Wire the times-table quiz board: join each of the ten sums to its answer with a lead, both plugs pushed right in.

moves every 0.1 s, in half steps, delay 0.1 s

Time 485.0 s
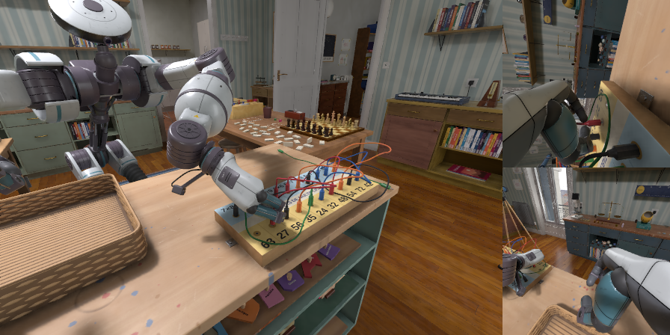C525 R418538320532588535574500432011t524536633i526581636m508554592e271511348 L515577357571564529454511588004t522460633i527427636m508444579e469505472

L502500499t501500500m500500507
Lm500500507
L500498500t501498500m500500507
Lm500500506
Lm500501506
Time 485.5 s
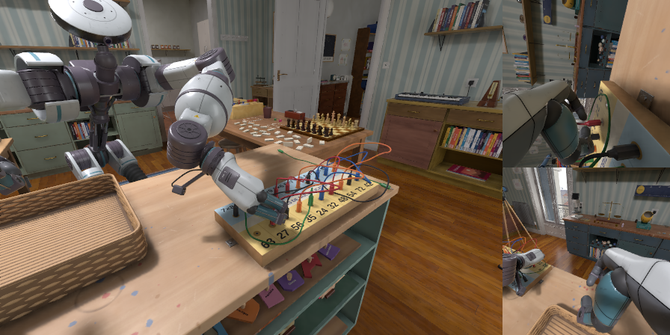C525 R418538320532588535574500432011t524536633i526581636m508554592e271511348 L515577356571564529454511588005t524460633i527424636m508445589e469504472

L500500500
hold
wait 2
Lt500497500i500504500
Lt500496500i500505500
Lt500496500i500505500
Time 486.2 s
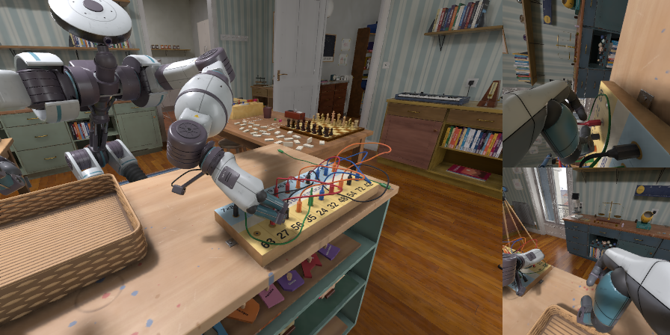C525 R418539320532588535574500432011t524536633i526581636m508554592e271511348 L515577356571564529454511588001t524457633i527426636m508446593e469504472

Lt500497500i501505500
Lt500497500i501505500
Lt500497500i501505500
Lt500499499i500503498
Lt501492496i501508495m500500497
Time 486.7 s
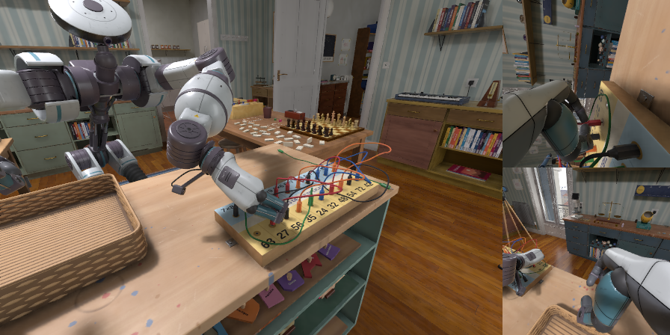C525 R418538320532588535574500432011t524536633i526581636m508554592e271511348 L515577356571564529454511588000t524455634i528431636m508446593e469504472

Lt502487493i503513492m500501496
Lt502485492i503514492
L500502500m500500496
Lm500500496
L497506499t503486493m500500496
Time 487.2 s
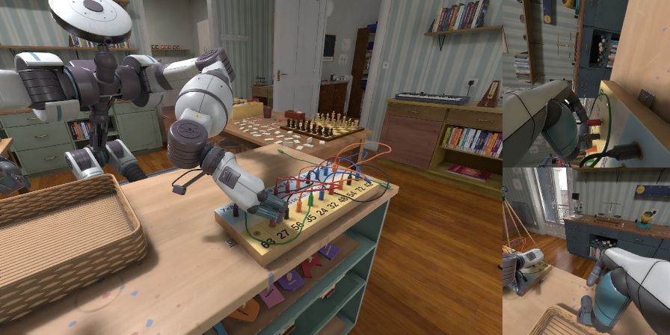C525 R418539320532588535574500432011t524536633i526581636m508554592e271511348 L515577356571564529454511588000t523453633i528433635m509446587e469504473

L500508500m500500496e497500495
L500516500e496502493
L500524500m500500496
L500532500
L500538500m500499497
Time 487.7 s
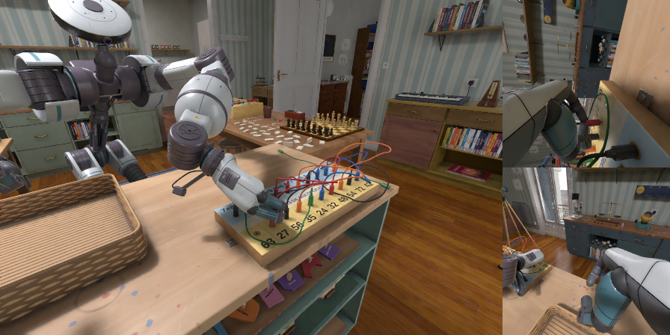C525 R418538321532588535574500432011t524536633i526581636m508554592e271511348 L515578356572564528454512588000t522453632i528433634m509446581e468505472

L500538500
hold
L501530502m500499499
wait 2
L501522502t504489495i502511495
L500514500t504498498i501502498m500501505
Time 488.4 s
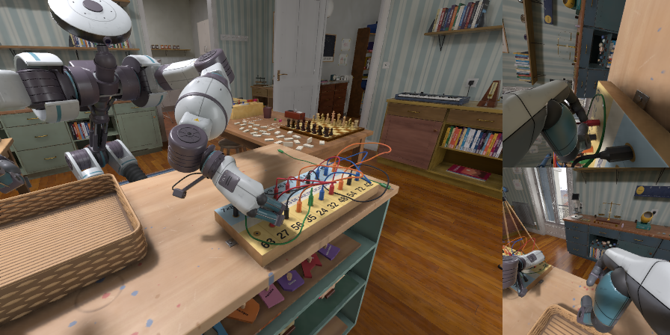C525 R418538321532588535574500432011t524536633i526581636m508554592e271512348 L515579356571564528454512588000t521452632i528433634m509444579e468506472

L500506500t503508502i499491501m500500507
L500500500t502512503i498487501m500502510
L501498502t503513503i498486502m500501509
R502500504 L500492500t501507500i499493501m500500507
R512500516500496500500 L490482498i500498500m500499505
